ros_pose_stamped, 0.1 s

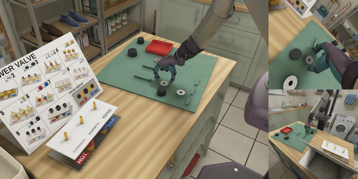R 520 37 906, 0 0 -100, 98 18 0, 49, tips 15 15 124, 23 79 125, 6 79 125, -10 40 66, -21 39 59. Base. Camera 117 830 1577, 45 -62 -64, -81 -59 0
pose: {position: {x: 0.5203, y: 0.0369, z: 0.9055}, orientation: {x: -0.642, y: -0.767, z: 0.000, w: 0.002}}
gripper: {position: 0.0491}
thumb: {thumb_x: 0.0150, thumb_y: 0.0147, thumb_z: 0.1243}
index: {index_x: 0.0234, index_y: 0.0788, index_z: 0.1254}
middle: {middle_x: 0.0064, middle_y: 0.0787, middle_z: 0.1252}
ring: {ring_x: -0.0100, ring_y: 0.0402, ring_z: 0.0663}
little: {little_x: -0.0209, little_y: 0.0393, little_z: 0.0594}
base: {forward: 0.0000, left: 0.0000, turn_left: 0.000}

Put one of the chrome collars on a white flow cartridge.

pose: {position: {x: 0.5205, y: 0.0373, z: 0.8898}, orientation: {x: -0.642, y: -0.767, z: 0.000, w: 0.002}}
gripper: {position: 0.0492}
thumb: {thumb_x: 0.0151, thumb_y: 0.0144, thumb_z: 0.1243}
index: {index_x: 0.0234, index_y: 0.0790, index_z: 0.1254}
middle: {middle_x: 0.0064, middle_y: 0.0788, middle_z: 0.1252}
ring: {ring_x: -0.0102, ring_y: 0.0408, ring_z: 0.0660}
little: {little_x: -0.0214, little_y: 0.0392, little_z: 0.0595}
base: {forward: 0.0000, left: 0.0001, turn_left: 0.000}
